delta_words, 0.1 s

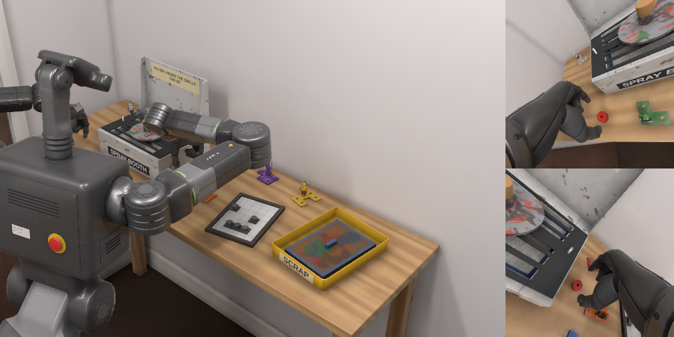R -192 1018 1625, 0 100 0, 66 0 75, 37, tips 15 11 124, 15 83 125, 6 44 74, -10 40 66, -21 40 59. L -546 1018 1756, 0 100 0, -36 0 -93, 36, tips 15 -12 124, 15 -82 125, 6 -43 74, -10 -40 66, -22 -39 60. Base. Camera 1087, 0 54 84, 100 -1 0

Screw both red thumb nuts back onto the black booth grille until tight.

R down 4 close 2t500502500i500497500m500500500r500499500l500500499 L down 5 close 2t500497500i500502500m500500500r500500500l501500499 B500500500
